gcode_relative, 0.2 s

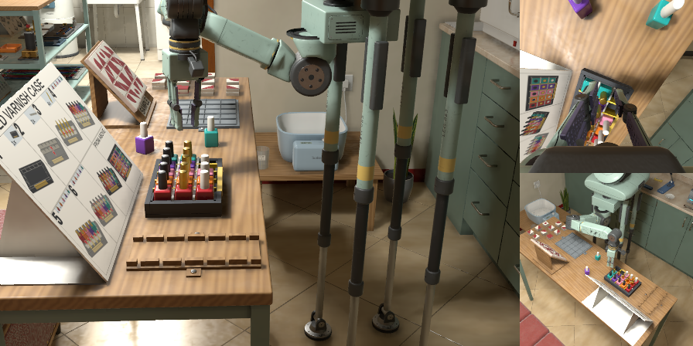R 597 303 125, 3 -1 -100, -98 -20 -2, 27. Base. Camera 737 1594 562, -21 -89 -40, -97 23 1

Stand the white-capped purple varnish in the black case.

G91 G1 X20.6 Y-35.9 Z-0.4 A0.0 B0.2 C7.6 S27.2
